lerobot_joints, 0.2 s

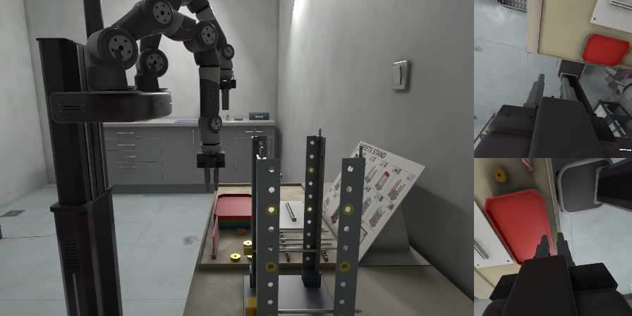R joints -43 51 40 89 3 -1 129, 291 26 124, 0 0 -100, -100 0 0, 18. L joints 28 6 28 114 0 31 -27, 330 332 387, 0 0 -100, 1 -100 0, 34. Torso joints 933. Base. Camera 386 -1042 444, -1 98 -20, 100 0 -1
{"right_j1.pos": -43.0, "right_j2.pos": 50.8, "right_j3.pos": 40.5, "right_j4.pos": 89.3, "right_j5.pos": 3.4, "right_j6.pos": -0.9, "right_j7.pos": 129.4, "right_grip.pos": 20, "left_j1.pos": 27.7, "left_j2.pos": 6.2, "left_j3.pos": 28.5, "left_j4.pos": 114.3, "left_j5.pos": -0.2, "left_j6.pos": 31.2, "left_j7.pos": -27.2, "left_grip.pos": 36, "t1.pos": 933.0, "forward.pos": 0.0, "left.pos": 0.0, "turn_left.pos": 0.0}

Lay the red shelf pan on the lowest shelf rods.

{"right_j1.pos": -41.8, "right_j2.pos": 58.2, "right_j3.pos": 40.2, "right_j4.pos": 82.6, "right_j5.pos": 3.0, "right_j6.pos": -1.3, "right_j7.pos": 128.6, "right_grip.pos": 20, "left_j1.pos": 27.7, "left_j2.pos": 6.1, "left_j3.pos": 28.5, "left_j4.pos": 114.4, "left_j5.pos": -0.2, "left_j6.pos": 31.2, "left_j7.pos": -27.1, "left_grip.pos": 36, "t1.pos": 933.0, "forward.pos": 0.0, "left.pos": 0.0, "turn_left.pos": 0.0}
